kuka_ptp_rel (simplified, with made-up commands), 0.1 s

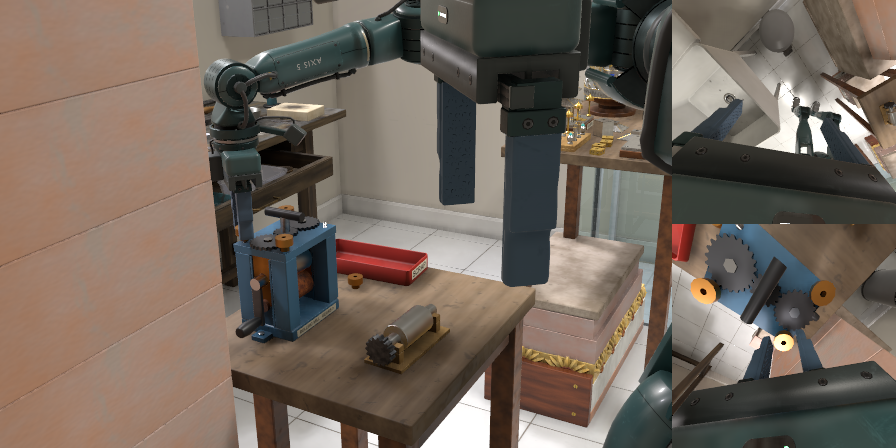R joints 92 37 -104 57 -82 80 10, 598 -320 165, 0 0 -100, -16 99 0, 33. L joints -27 132 33 84 127 -92 17, 455 382 414, 0 0 -100, 0 -100 0, 110. Torso joints 419. Base. Camera 577 769 561, -10 -93 -35, -99 12 -4

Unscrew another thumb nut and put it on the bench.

R: PTP_REL {A1 -0.01, A2 0.00, A3 0.01, A4 0.00, A5 0.00, A6 0.00, A7 0.32}
